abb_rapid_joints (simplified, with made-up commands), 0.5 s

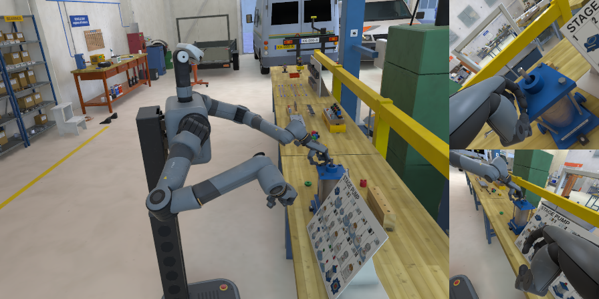R joints -36 48 41 131 100 -81 -12, 330 -382 283, -17 38 -91, 91 42 1, 11, tips 17 28 107, 26 65 108, 6 44 75, -13 40 67. L joints 59 35 -70 91 32 -59 59, 653 -15 223, 7 -2 -100, -95 32 -8, 3, tips 17 -31 107, 25 -57 109, 6 -44 72, -13 -40 64. Torso joints 802. Base. Camera 34 -1383 933, 11 92 -38, 99 -15 -7
T_ROB_R: MoveAbsJ [-35.9,48.2,40.7,131.0,99.7,-81.2,-12.3], v10, fine, tool0;
T_ROB_R: g_MoveTo 10.6;
T_ROB_R: Set_thumb [17.1,27.6,107.3];
T_ROB_R: Set_index [25.7,65.5,108.4];
T_ROB_R: Set_middle [5.6,44.0,74.7];
T_ROB_R: Set_ring [-13.1,40.4,66.6];
T_ROB_L: MoveAbsJ [59.1,34.6,-69.5,91.4,32.2,-58.9,59.4], v10, fine, tool0;
T_ROB_L: g_MoveTo 2.6;
T_ROB_L: Set_thumb [17.3,-31.4,106.9];
T_ROB_L: Set_index [24.9,-57.1,109.0];
T_ROB_L: Set_middle [5.6,-43.9,72.1];
T_ROB_L: Set_ring [-13.2,-40.4,63.6];
Set_torso [802.1];
Set_base [0.0,0.0,0.0];

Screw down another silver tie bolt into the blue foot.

T_ROB_R: MoveAbsJ [-35.8,48.3,40.6,130.9,99.6,-81.2,-12.3], v10, fine, tool0;
T_ROB_R: g_MoveTo 11.0;
T_ROB_R: Set_thumb [17.7,27.2,107.3];
T_ROB_R: Set_index [25.2,65.2,108.2];
T_ROB_R: Set_middle [5.6,44.1,74.3];
T_ROB_R: Set_ring [-13.2,40.4,66.7];
T_ROB_L: MoveAbsJ [59.5,22.5,-68.2,83.7,21.8,-85.2,89.5], v100, fine, tool0;
T_ROB_L: g_MoveTo 9.0;
T_ROB_L: Set_thumb [16.9,-29.2,107.4];
T_ROB_L: Set_index [24.6,-61.3,109.0];
T_ROB_L: Set_middle [5.6,-44.0,74.3];
T_ROB_L: Set_ring [-13.2,-40.4,66.2];
